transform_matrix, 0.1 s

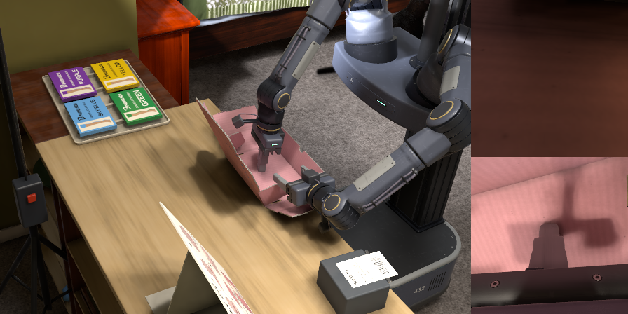R 541 24 731, 11 3 -99, -22 -97 -6, 0. L 536 151 793, -6 -97 -24, 100 -6 0, 70. Base. Camera 1367 1221 1870, -42 -68 -61, -87 50 4
right matrix: 0.970 -0.216 0.111 0.541 -0.221 -0.975 0.033 0.024 0.101 -0.057 -0.993 0.731; gripper: 0.000
left matrix: 0.019 0.998 -0.058 0.536 0.238 -0.061 -0.969 0.151 -0.971 0.005 -0.239 0.793; gripper: 0.070
base: 0.000 0.000 0.000

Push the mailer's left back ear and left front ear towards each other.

right matrix: 0.971 -0.216 0.105 0.538 -0.220 -0.975 0.030 0.023 0.096 -0.052 -0.994 0.723
left matrix: 0.046 0.997 -0.061 0.537 0.237 -0.070 -0.969 0.150 -0.970 0.030 -0.240 0.787; gripper: 0.050
